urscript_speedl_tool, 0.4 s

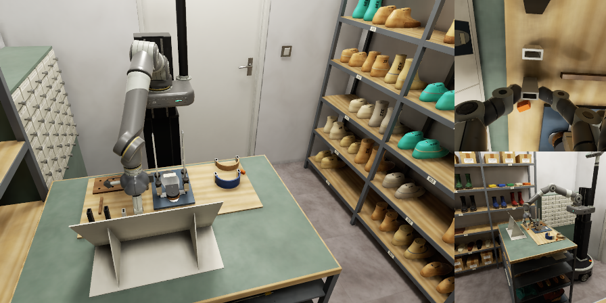R -303 794 803, 0 100 0, -27 0 96, 20, tips 0 -23 175, 30 112 167, 0 20 177, -30 113 166. Base. Camera 858, 2 55 84, 100 -4 0

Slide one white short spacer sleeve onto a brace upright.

speedl(in_tool([-0.001, 0.000, -0.050, 0.00, 0.00, -0.01]), a=5)
rq_move(246)
set_thumb([0.000, 0.000, 0.000])
set_index([0.000, -0.023, 0.013])
set_middle([0.000, 0.000, 0.000])
set_ring([0.000, -0.022, 0.012])
set_base([0.000, 0.000, 0.000])
